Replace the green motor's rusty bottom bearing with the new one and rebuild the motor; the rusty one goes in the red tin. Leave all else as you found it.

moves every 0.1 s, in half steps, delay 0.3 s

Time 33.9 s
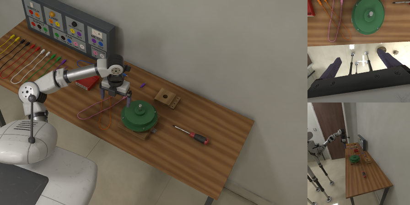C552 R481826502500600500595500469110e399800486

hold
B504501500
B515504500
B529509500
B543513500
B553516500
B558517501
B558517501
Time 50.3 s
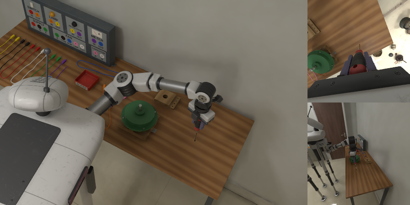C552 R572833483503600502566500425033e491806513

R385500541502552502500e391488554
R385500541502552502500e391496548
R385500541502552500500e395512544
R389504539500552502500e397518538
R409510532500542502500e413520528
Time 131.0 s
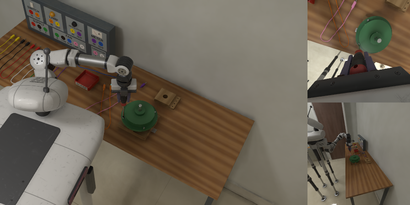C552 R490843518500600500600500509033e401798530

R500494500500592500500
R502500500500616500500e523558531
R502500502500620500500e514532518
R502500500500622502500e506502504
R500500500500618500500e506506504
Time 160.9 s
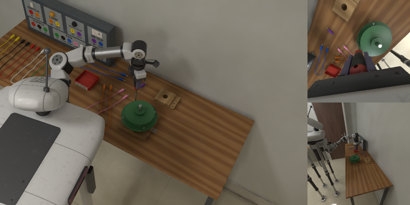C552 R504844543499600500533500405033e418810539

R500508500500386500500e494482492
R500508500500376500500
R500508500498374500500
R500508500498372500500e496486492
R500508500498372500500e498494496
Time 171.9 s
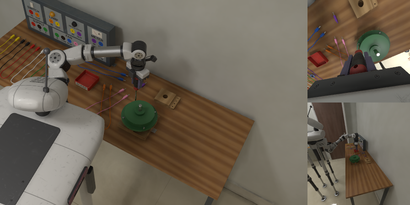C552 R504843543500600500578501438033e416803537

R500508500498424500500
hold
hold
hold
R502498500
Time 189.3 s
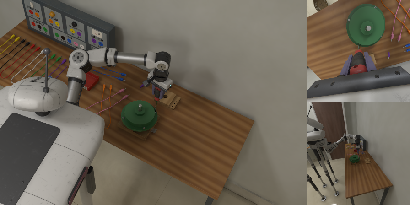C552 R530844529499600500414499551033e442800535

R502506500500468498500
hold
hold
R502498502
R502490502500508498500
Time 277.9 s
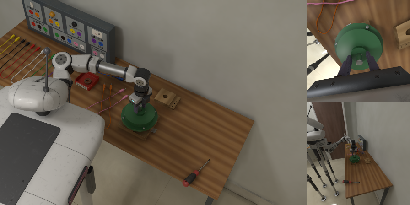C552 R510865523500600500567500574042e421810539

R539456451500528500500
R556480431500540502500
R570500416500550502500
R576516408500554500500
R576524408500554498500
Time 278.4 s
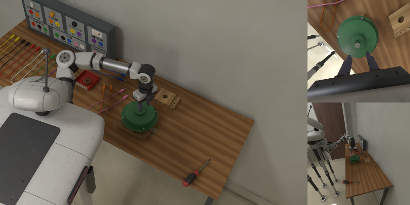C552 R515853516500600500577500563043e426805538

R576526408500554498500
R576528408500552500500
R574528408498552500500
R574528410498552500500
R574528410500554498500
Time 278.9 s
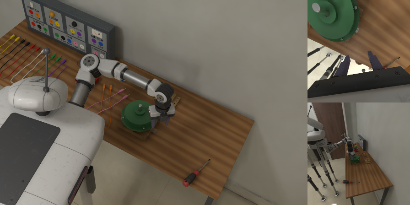C552 R535857493500600500598500520054e453807536

R576530408500554498500
R576528408500552498500
R576528408500552498500
R572528410500552500500
R570530414500550500500
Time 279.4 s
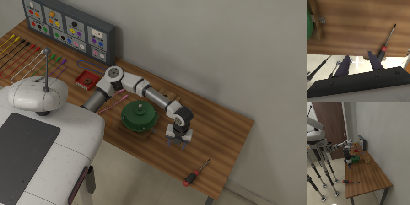C552 R555865469499600500596500473054e480812525

R558534431500540498500
R539540455500526498500
R519536478500514498500
R508528494
R502516500
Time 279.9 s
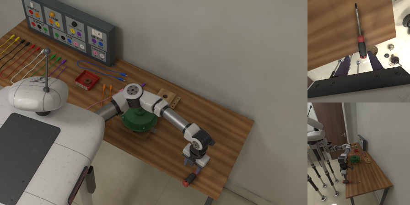C552 R572873448499600500577501436054e502819506

hold
hold
hold
hold
hold
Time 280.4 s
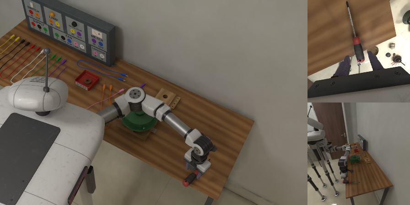C552 R573878446500600500574500433054e504822503

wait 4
R502506502508500492500
R502514504520500482500
R502520504533500471500
R504522504541502463500
R504524504545502457500
R504524506547500457500
R504520508547500459500
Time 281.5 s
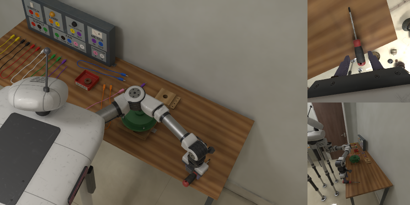C552 R574881447511598513574500433054e504819503

R506518508545500459500
R506516508543500459500
R506514506543500459500e531514441
R506514506543500461500
R504514504541500465500
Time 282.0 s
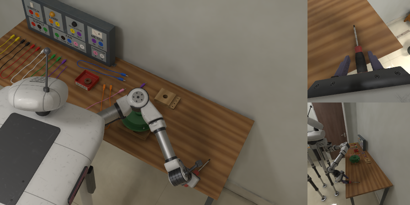C552 R575887449545574550574500433054e507812493

R504508504537500467500
R502508502533500469500
R500506502529500473500
R500504502525500477500
R500504500518500484500
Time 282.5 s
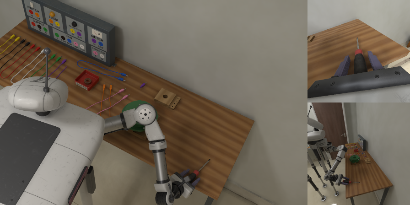C552 R577890450564533570574500432054e515817478

R500502500512500490460
R500502500506500494460
R500500502502500498460
R500500500
hold
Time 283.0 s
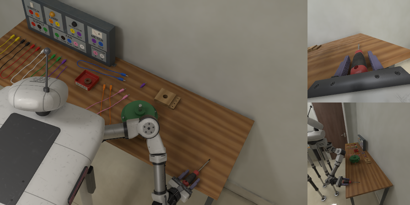C552 R577891450568507573574500432054e518824468

R500500500500500500460
hold
hold
hold
hold
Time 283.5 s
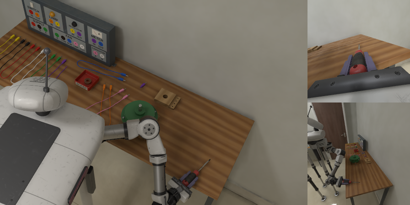C552 R577891450568505573574500432033e518824468

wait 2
R500492500498498502500
R502480502496498504500
R502458502490500510500
R504440504482500516500
R508424508473500525500
R514416516467500531500
R518410522461500535500e446438591
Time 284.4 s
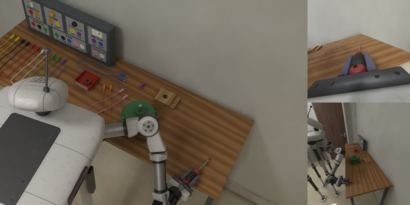C552 R577887451567510574574501433033e517820470

R523406523457500539500e446470599
R523404529453500541500e452498595
R521404532453500541500e460502573
R511414542453500541500e465498555
R501424550455502541500e469496543
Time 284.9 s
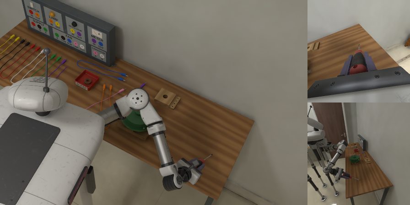C552 R581865455558550564574501433033e506803490

R491436562453502543500e475506539
R484444568453500543500
R478448571455494541500e486500516
R473452565459484535500e492494506
R469460553467464525500e490494506
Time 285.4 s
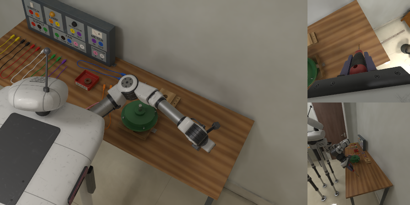C552 R582844466530589533574500432033e497803505

R463474543476440517500
R455486533486416508500
R451494525494398502500
R448498519498388500500
R448500517500386502500e453486535
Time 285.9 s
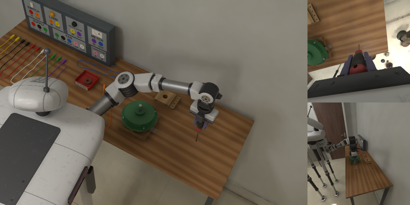C552 R575833482502600502588499453033e493803509

R446500517500386502500e453488533
R448500517500386500500
R448500519498386500500
R446500519498386500500
R446500519500386502500e447488525
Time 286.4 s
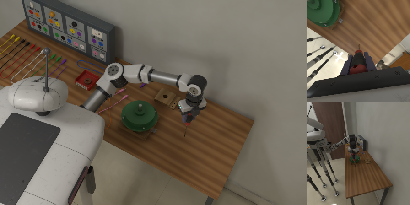C552 R561832487500600500589500546033e481800518

R448500519500384502500e451492523
R448500519500384502500e453504525
R448498517500386500500e448496521
R446500517500386500500e451504523
R448500517500386500500e448500519
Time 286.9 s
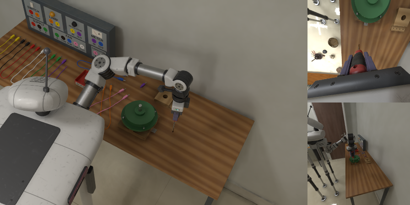C552 R548832492500600500506500600033e466795525

R448500519498386502500e450506519
R448498519498386502500e448498513
R446500519500384500500e446500513
R446500517500384500500e444494509
R446500519500386502500e446498509
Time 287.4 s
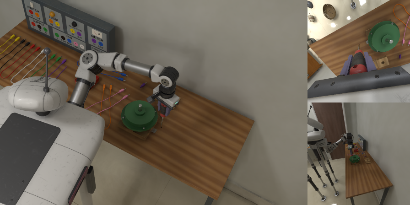C552 R534832497501600500418500557033e453795531

R450500519500390502500e444488501
R456508515500404502500
R466512511500424500500
R480516506500456500500
R494518502
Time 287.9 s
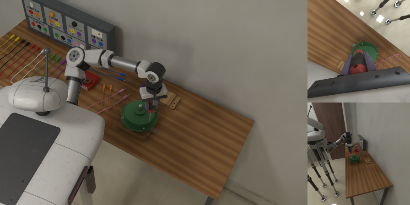C552 R520833502500600500408500460033e438794533

hold
R500504500
hold
hold
hold
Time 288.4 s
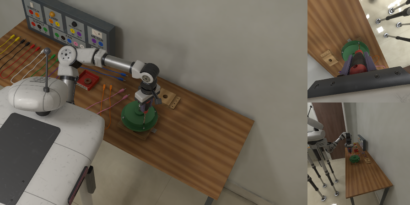C552 R516836503500600500428500430033e432791532

R502512500
R504526500
R502530500
R502524500
R500518500
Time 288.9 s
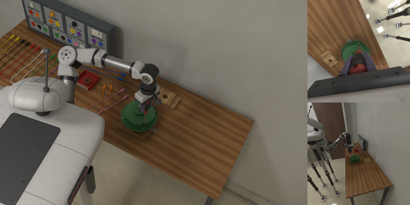C552 R516838503500600500428500431033e431791532

R500516500
R500512500e500510506
R500508500498506500500e502514508
R500508500498546500500e508532516
R500508498498592500500e515550524
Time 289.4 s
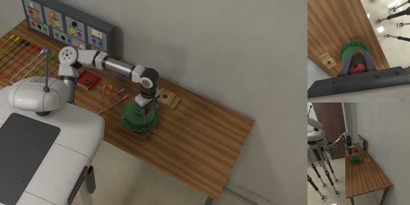C552 R516843503500600501428501431033e432793533

R500508498500616500500e519558526
R498508498500620500500e517560524
R498508500498620500500
R498508500498622500500e506530510
R500508500498622500500e502516506
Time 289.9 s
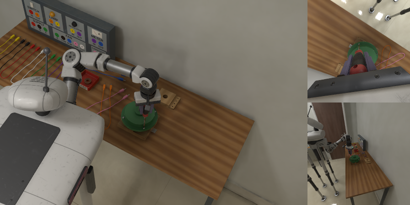C552 R516843503500600501401500487033e434801537

R498508500500620500500e496504502
R500508500500620500500e496504502
R498508500498622500500e496508502
R500508500498622500500e494504502
R500508500498622500500e496510504
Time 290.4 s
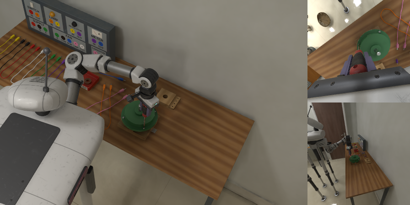C552 R515843503500600501441499580033e436807539

R500508500498620500500e494504502
R500508502498622500500e496506502
R500508502496622500500e496506502
R500508502498622500500e496504502
R502508500498620500500e500510504
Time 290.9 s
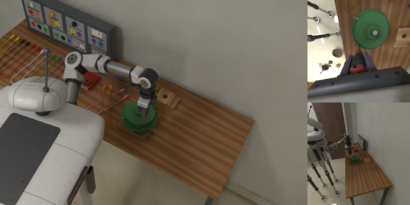C552 R515843503500600501542499591033e436807539

R502508500498620500500e498502500
R502508500498622500500e502508502
R502508500498622500500e500506502
R502508500498622502500e502504502
R502508500498614502500e500500500
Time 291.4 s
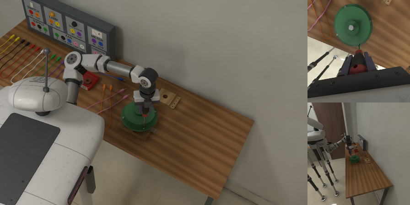C552 R515843504500600501600500507033e436807539

R502508498498574502500e500504502
hold
R500508498498506500500
hold
R500506500
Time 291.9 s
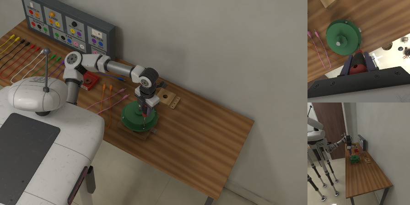C552 R516843504500600501570501429033e436807539

R500498500498504502500
R500492498498498502500
R498490498498456500500
R498492498498408500500
R498498500500380500500
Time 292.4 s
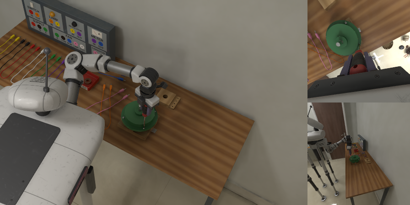C552 R516843504500600501569501427033e436807539

R498500500500376500500e484466486
R498500498500376500500e492488494
R500498498498376500500e496494498
R500498498500374500500e498496498
R500500498500374500500e498496498
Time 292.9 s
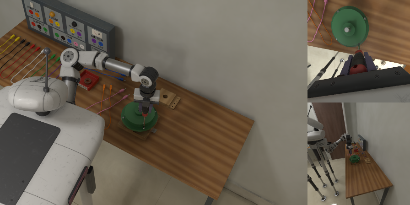C552 R515842503500600500600500506033e433799536

R500502498500376500500e500498498
R500500498500376500500e502504502
R500498498500376500500e502504502
R502500498500374500500e502498500
R502500500500374500500e504500500
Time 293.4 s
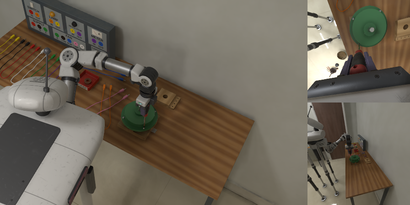C552 R515842503500600500538500592033e432797535

R502500500500376500500e504506502
R502500500500376500500e502502500
R502498500500374500500e504500500
R502498500500374500500e506504502
R502500500500376500500e504502502
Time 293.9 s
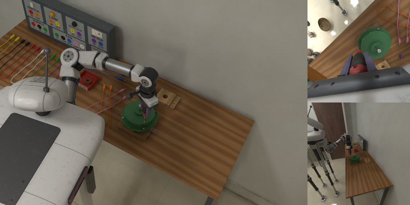C552 R516842503500600500434500575033e433798535

R502500502500376500500e502498500
R502500502500378500500e496484492
R500502502500394500500e498496498
R500504502500418500500
R500510500500454500500e500500500
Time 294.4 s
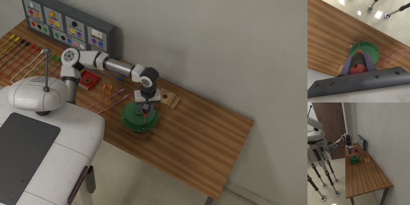C552 R516842503500600500404500473033e433798536

R500516500500488500500
R500512500500526500500
R500510500498560500500
R500510498498592502500
R500510498500614500500e512540516
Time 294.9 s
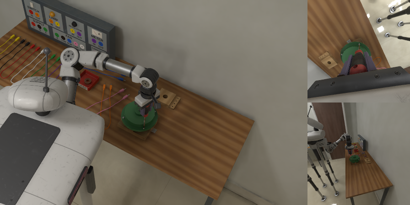C552 R516843503500600501426501433033e433797535

R498508498500624500500e512544516
R498508500498626500500e506534512
R498508500498626500500e504526508
R498508500498626500500e496506502
R498508500500628500500e498510504
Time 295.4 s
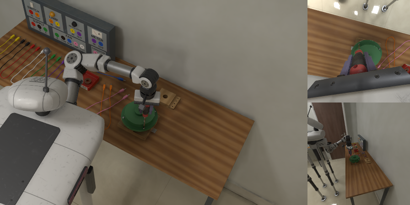C552 R516843503500600501401500515033e436805538

R498508500498628500500e496506502
R500508500498628500500e496506502
R500508500498626500500e496506502
R500508500498626500500e494502502
R500508502498626500500e494504502
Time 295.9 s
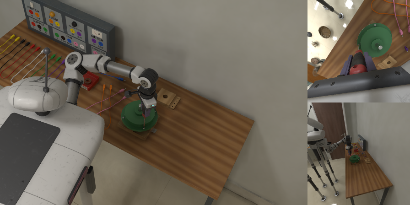C552 R515843503500600501470499595033e436808539

R500508502498628500500e494504502
R500508502498628500500e496506502
R500508500498626500500e500512504
R502508500498626500500e498504502
R502508500498628500500e502510504
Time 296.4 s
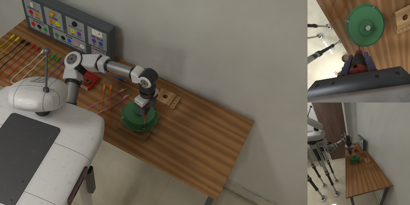C552 R515843503500600501572500569033e436807539

R502508500498628500500e500506502
R502508500498626500500e500506502
R502508500498618502500e502502500
R502508500498578502500e502506502
hold
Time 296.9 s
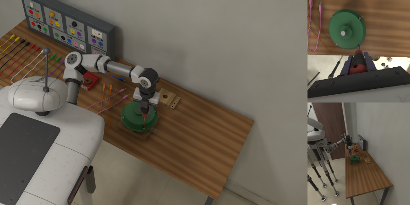C552 R515843504500600501594500466033e436808539

R500506500498508500500
hold
hold
R500498498498504500500
R498490498498498500500
